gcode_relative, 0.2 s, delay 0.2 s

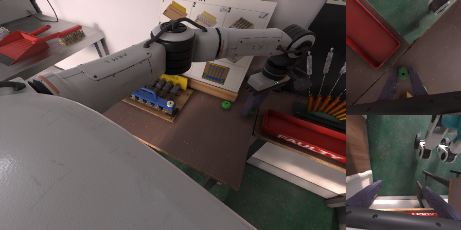R 330 -345 224, 0 0 -100, 0 100 0, 128. L 591 36 30, 0 0 -100, -89 46 0, 33. Base. Head 38 52. Camera 130 46 454, 49 38 -78, 62 -79 0

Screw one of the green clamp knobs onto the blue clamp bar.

T2 G91 G1 X-8.3 Y18.2 Z37.7 A0.0 B-0.2 C8.1 S22.6
